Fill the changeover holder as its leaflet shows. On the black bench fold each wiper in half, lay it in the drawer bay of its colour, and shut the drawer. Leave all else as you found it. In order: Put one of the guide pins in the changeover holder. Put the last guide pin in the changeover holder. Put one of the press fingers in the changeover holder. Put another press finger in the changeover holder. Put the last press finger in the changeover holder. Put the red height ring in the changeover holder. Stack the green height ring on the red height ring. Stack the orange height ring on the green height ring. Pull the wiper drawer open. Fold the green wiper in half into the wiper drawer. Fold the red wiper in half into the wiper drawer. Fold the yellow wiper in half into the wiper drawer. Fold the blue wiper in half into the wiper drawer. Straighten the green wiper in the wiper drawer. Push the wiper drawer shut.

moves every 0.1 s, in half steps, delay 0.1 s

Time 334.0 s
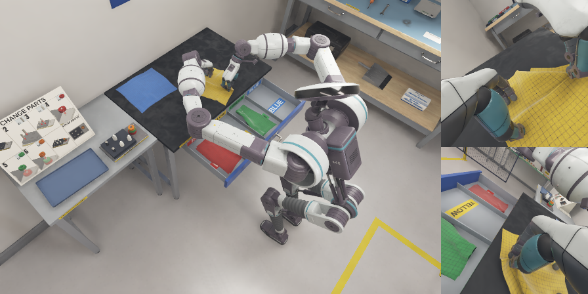C557 R533824566500600500435500424000t519550654i529565656m505556652e659769601 L497829588499600499447499415058t521481653i530403655m506403655e492773458

hold
hold
hold
hold
L500502500
hold
L500504500
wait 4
Lt500500499m500501499
Li500501499
hold
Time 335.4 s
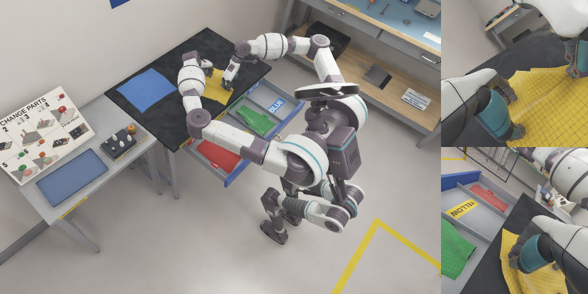C557 R533824566500600500435500424000t519550654i529565656m505556652e659769601 L497829588499600499447499415057t521481653i530403655m506403654e492774458

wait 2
Lt500497501i500502501m500502501
Lt500495501i500504501m500504501
hold
Lt500495500i500506500m500505500
Lt500494500i500507500m500506500
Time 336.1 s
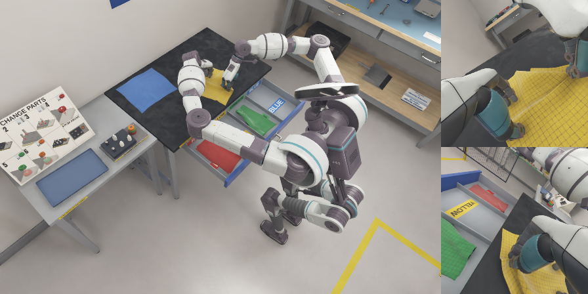C557 R533824566500600500435500424000t519550654i529565656m505556652e659769601 L497829588499600499447499415052t521480654i530407655m506407655e492774458

Li500507500m500506500
Li500507500m500506500
Lt500494500i500507500m500506500
Lt500493499i500508499m500506499
Lt500493499i500508499m500506499
